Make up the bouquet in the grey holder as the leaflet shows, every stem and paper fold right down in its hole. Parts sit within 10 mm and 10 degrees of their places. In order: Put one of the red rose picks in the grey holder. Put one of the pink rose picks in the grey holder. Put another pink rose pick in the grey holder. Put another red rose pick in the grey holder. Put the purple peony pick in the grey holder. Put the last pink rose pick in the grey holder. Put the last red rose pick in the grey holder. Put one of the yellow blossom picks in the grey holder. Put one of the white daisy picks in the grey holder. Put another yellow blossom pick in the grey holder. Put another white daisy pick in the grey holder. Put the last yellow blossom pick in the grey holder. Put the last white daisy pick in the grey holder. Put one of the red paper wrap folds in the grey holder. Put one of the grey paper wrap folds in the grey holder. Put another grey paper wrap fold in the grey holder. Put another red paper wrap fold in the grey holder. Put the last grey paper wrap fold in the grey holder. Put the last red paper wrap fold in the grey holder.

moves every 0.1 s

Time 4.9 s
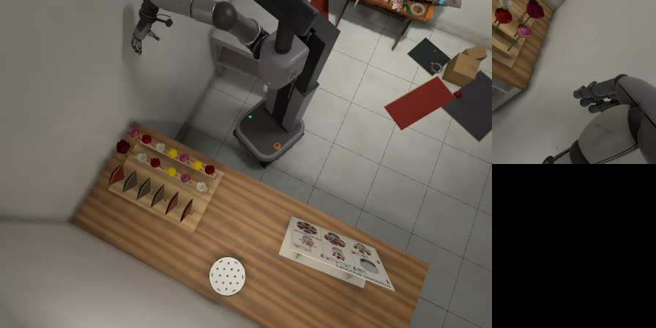C576 R400763443500600500424500435081t513490603i518589604m503590605r489590602e483708432

R501499499
R501496499
R501490499e500491500
R501481500e500482500
R502471500e501474500
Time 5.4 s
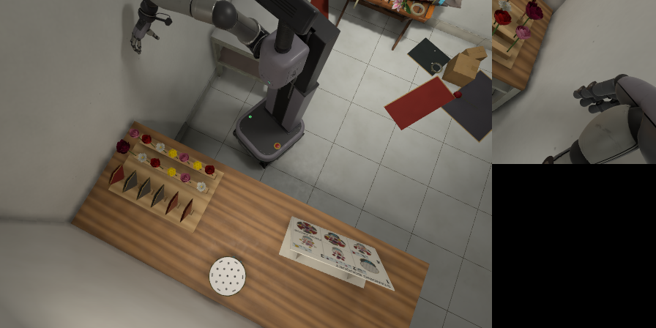C576 R400760443500600500424500435081t513490603i518589604m503590605r489590602e483706432

R502467500e501471501
R502466499e501471501
R501469499e500472501
R501472499e500473500
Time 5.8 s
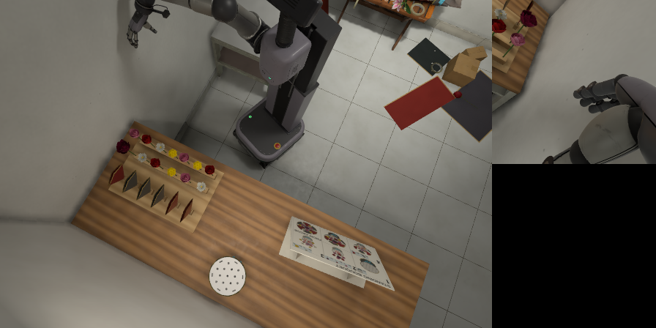C576 R400750443500600500424500435081t513490603i518589604m503590605r489590602e484697433

R501478499e499474499
R501486499e499481499
hold
hold
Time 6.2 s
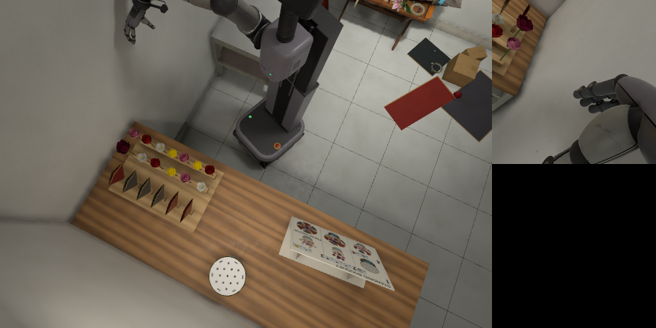C576 R400745443500600500424500435081t513490603i518589604m503590605r489590602e483691432

hold
hold
B500500501
B500500507
B500500517
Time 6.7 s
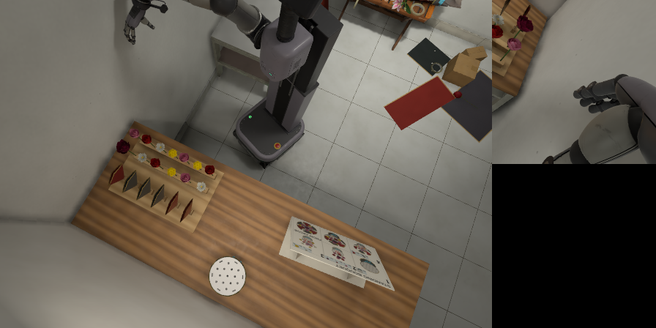C576 R400745442500600500425500434081t513490603i518589604m503590605r489590602e483690432

B501499528
B501499539
B501499549
B501499558
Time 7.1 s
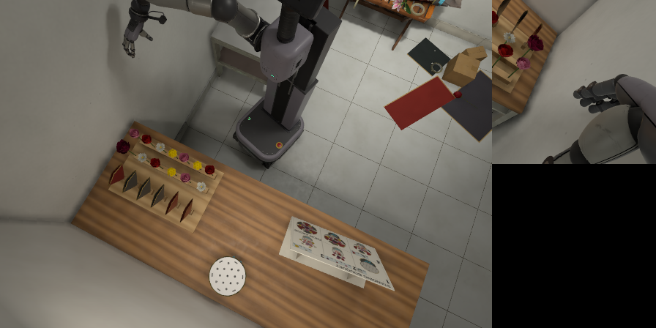C576 R400745426500600500433500426081t513490603i518589604m503590605r489590602e484690425

B501499565
B501499571
B502499576
B502499579
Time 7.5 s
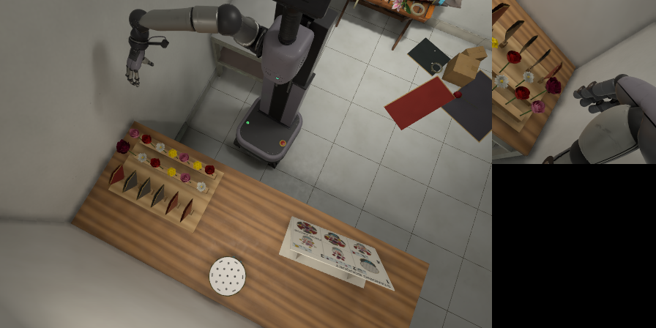C576 R406745395500600500450500414081t513490603i518589604m503590605r489590602e488690411

B502499579
B501498578
B501498575
B502499571
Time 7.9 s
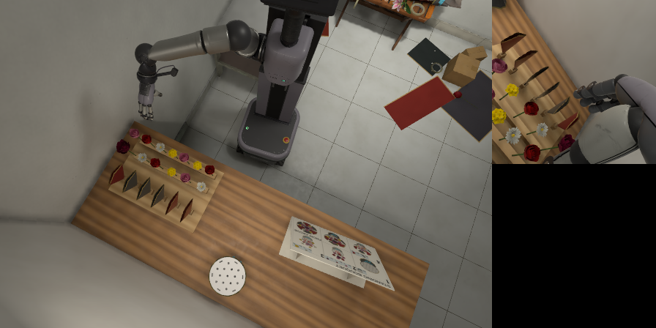C576 R420745363500600500471500404081t513490603i518589604m503590605r489590602e496690398

B502499566
B501499559
B501499549
B501500539
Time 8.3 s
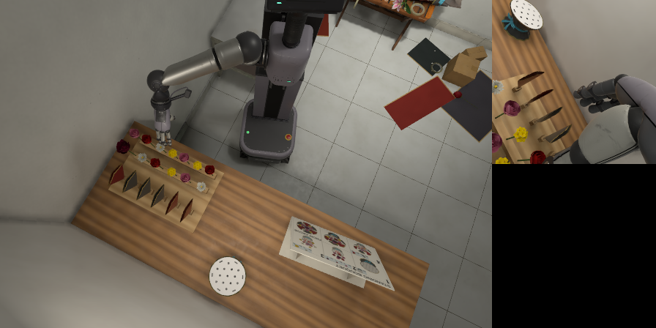C576 R435745341500600500489500401081t513490603i518589604m503590605r489590602e504690389

B500500529
B500500518
B500499508
B501498506
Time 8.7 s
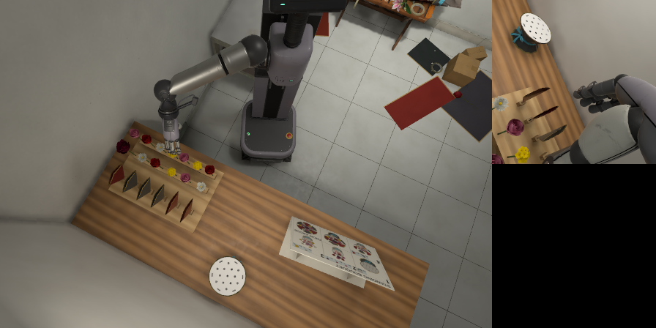C576 R441745334500600500495500400081t513490603i518589604m503590605r489590602e507690387

B502495512
B503491521
B505488530
B506485538
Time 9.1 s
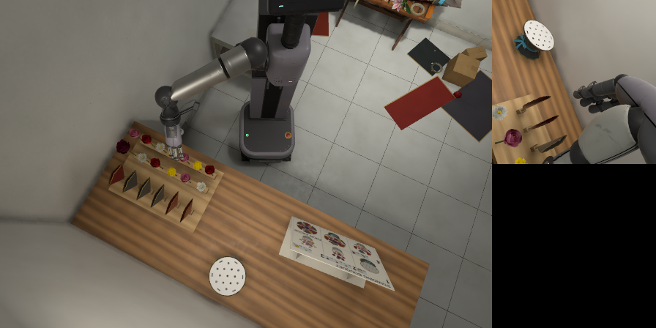C576 R444744327500600500501500400081t513490603i518589604m503590605r489590602e506690383

B508482546
B509479553
B510477559
B510474565
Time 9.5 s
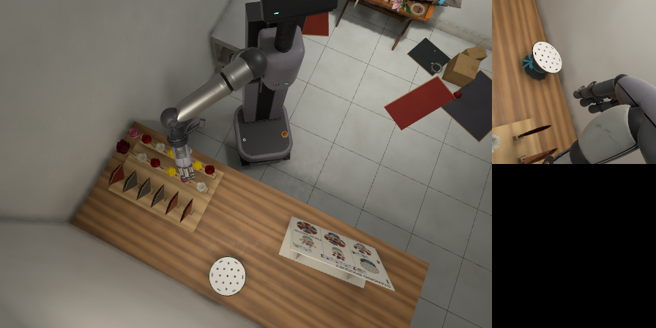C576 R454745309500600500516500401081t513490603i518589604m503590605r489590602e507690374

B512472571
B513471575
B514470578
B514469580
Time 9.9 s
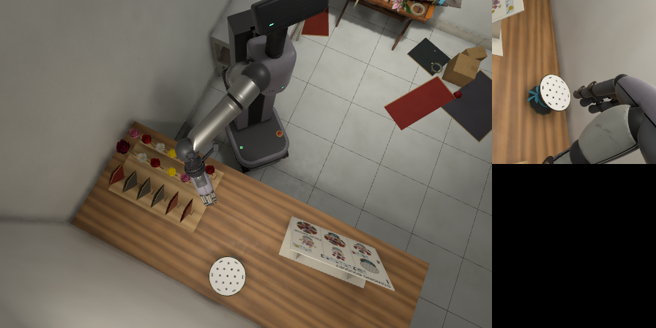C576 R472745287500600500538500407081t513490603i518589604m503590605r489590602e510690362

B514469582
R501499501 B514469583
B515468583
B514468581
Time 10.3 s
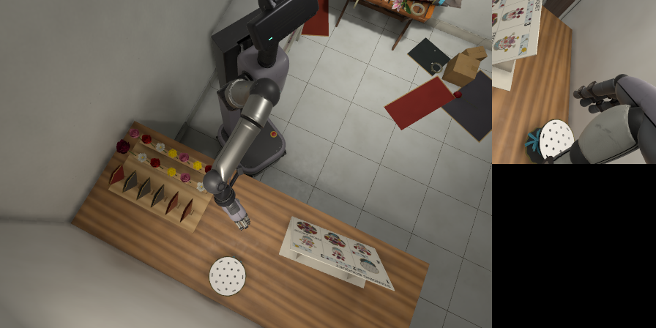C576 R499744268500600500559500420081t513490603i518589604m503590605r489590602e516690350

B514469579
B513471576
B512473572
B511474567
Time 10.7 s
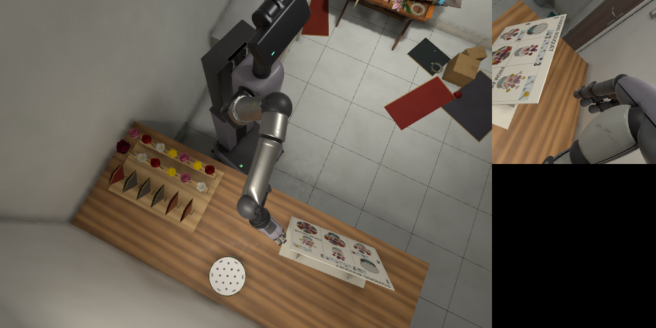C576 R527745255500600500576500435081t513490603i518589604m503590605r489590602e525690340

B510476561
B509478555
B508481548
B507484541
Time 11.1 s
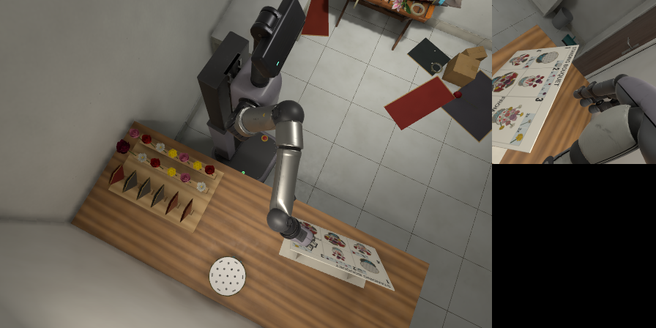C576 R549745251500600500586500449081t513490603i518589604m503590605r489590602e533690334

B505488533
B504491525
B502494516
B501497507
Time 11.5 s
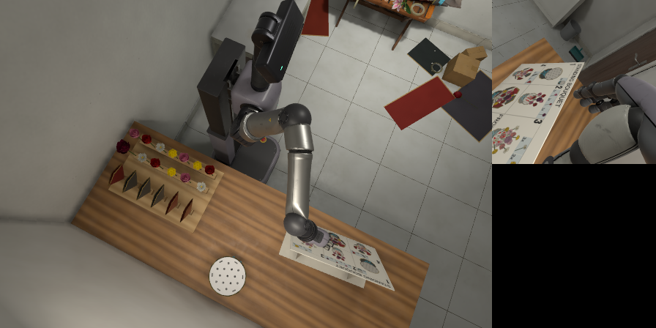C576 R560745251500600500590500456081t513490603i518589604m503590605r489590602e537690332

hold
hold
hold
hold
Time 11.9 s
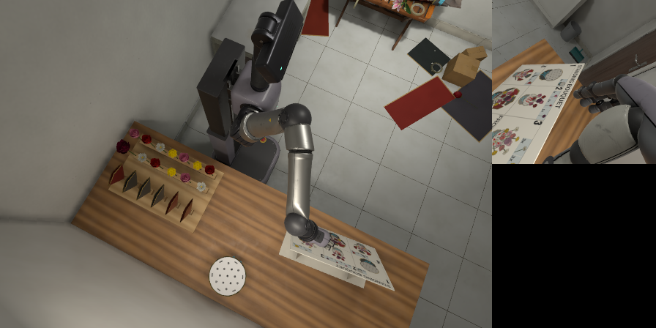C576 R560744251500600500590500456081t513490603i518589604m503590605r489590602e537690331

R494504500499502500500
R488510498499504500500
R478518492498508499500
R470526484497511499500
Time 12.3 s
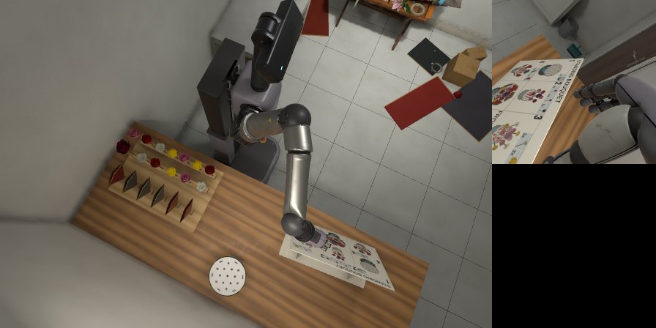C576 R557747249500600499588499453081t513490603i518589604m503590605r489590602e536690331

R462533476495515498500e494501482
R458538471494519498500e493503477
R458538470493522497500e493504477
R460536472493523497500
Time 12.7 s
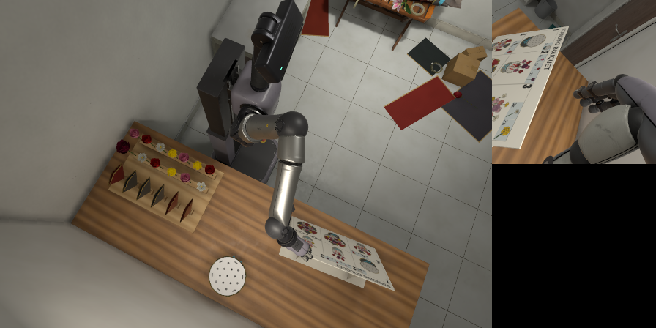C576 R544758240502600493578494438081t513490603i518589604m503590605r489590602e534691325

R463532475494524496500
R466530477494525496500
R469527478495525495500
R471526480496525495500e496508480
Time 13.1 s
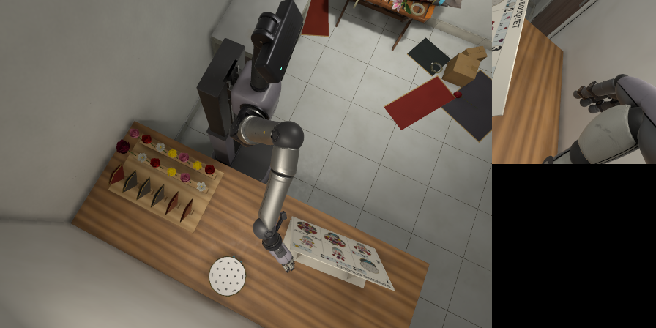C576 R533768232505599486559486420081t513490603i518589604m503590605r489590602e531692318

R473524480496525494500e499510480
R474523481497525494500
R475522482498525494500
R476521482498525494500
